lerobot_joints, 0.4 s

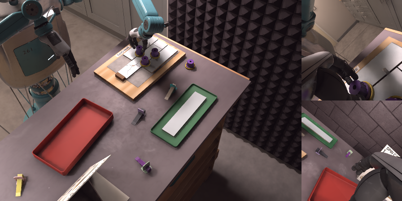R joints 128 18 -79 96 -99 98 -103, 508 -28 250, 0 0 -100, 100 0 0, 96, tips 15 -12 123, 21 106 124, 4 106 125. L joints 120 42 -115 70 127 -116 -147, 482 341 71, -1 0 -100, 99 11 -1, 32, tips 15 -23 125, 24 -70 125, 7 -70 126. Torso joints 226. Base. Camera 1371 -375 1130, -47 40 -79, 69 73 -3
{"right_j1.pos": 128.3, "right_j2.pos": 17.5, "right_j3.pos": -79.2, "right_j4.pos": 95.9, "right_j5.pos": -99.0, "right_j6.pos": 98.5, "right_j7.pos": -103.2, "right_grip.pos": 100, "right_thumb_x.pos": 15.0, "right_thumb_y.pos": -12.0, "right_thumb_z.pos": 123.1, "right_index_x.pos": 21.2, "right_index_y.pos": 105.6, "right_index_z.pos": 124.3, "right_middle_x.pos": 4.0, "right_middle_y.pos": 106.3, "right_middle_z.pos": 125.3, "left_j1.pos": 120.0, "left_j2.pos": 42.5, "left_j3.pos": -114.8, "left_j4.pos": 70.0, "left_j5.pos": 126.6, "left_j6.pos": -115.7, "left_j7.pos": -146.9, "left_grip.pos": 33, "left_thumb_x.pos": 15.0, "left_thumb_y.pos": -22.9, "left_thumb_z.pos": 124.7, "left_index_x.pos": 24.3, "left_index_y.pos": -69.7, "left_index_z.pos": 125.5, "left_middle_x.pos": 6.6, "left_middle_y.pos": -70.4, "left_middle_z.pos": 125.9, "t1.pos": 225.7, "forward.pos": 0.0, "left.pos": 0.0, "turn_left.pos": 0.0}

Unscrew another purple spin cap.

{"right_j1.pos": 128.3, "right_j2.pos": 17.5, "right_j3.pos": -79.3, "right_j4.pos": 95.9, "right_j5.pos": -99.1, "right_j6.pos": 98.5, "right_j7.pos": -103.2, "right_grip.pos": 100, "right_thumb_x.pos": 15.0, "right_thumb_y.pos": -12.0, "right_thumb_z.pos": 123.1, "right_index_x.pos": 21.2, "right_index_y.pos": 105.6, "right_index_z.pos": 124.3, "right_middle_x.pos": 4.0, "right_middle_y.pos": 106.3, "right_middle_z.pos": 125.3, "left_j1.pos": 120.0, "left_j2.pos": 42.5, "left_j3.pos": -114.8, "left_j4.pos": 70.2, "left_j5.pos": 126.2, "left_j6.pos": -115.7, "left_j7.pos": -146.9, "left_grip.pos": 26, "left_thumb_x.pos": 15.0, "left_thumb_y.pos": -28.9, "left_thumb_z.pos": 124.7, "left_index_x.pos": 24.3, "left_index_y.pos": -64.7, "left_index_z.pos": 125.5, "left_middle_x.pos": 6.6, "left_middle_y.pos": -64.4, "left_middle_z.pos": 125.9, "t1.pos": 225.4, "forward.pos": 0.0, "left.pos": 0.0, "turn_left.pos": 0.0}
